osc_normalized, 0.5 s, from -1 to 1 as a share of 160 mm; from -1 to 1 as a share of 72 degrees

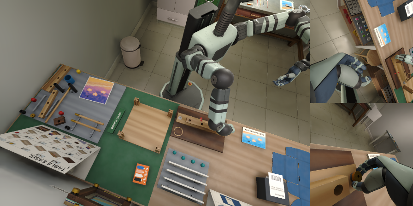R 512 -233 48, 0 0 -100, 33 94 0, 22, tips 10 21 104, 20 56 105, 5 55 105, -8 34 52. L 474 141 244, -32 -91 -27, -39 -14 91, 20, tips 12 -23 105, 18 -55 105, 3 -55 105, -10 -56 102. Base. Camera 439 -750 962, -33 26 -91, 57 82 3

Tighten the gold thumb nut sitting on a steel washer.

[-0.007, 0.008, -0.005, -0.001, 0.003, 0.745, 0.46, 0.015, 0.010, 0.007, 0.001, -0.013, 0.001, 0.000, 0.024, 0.009, 0.000, 0.000, 0.024, 0.002, -0.002, 0.000, 0.000, 0.000, 0.000, 0.52, 0.000, 0.000, 0.000, 0.000, 0.000, 0.000, 0.000, 0.000, 0.000, 0.000, 0.000, 0.000, 0.000, 0.000, 0.000]
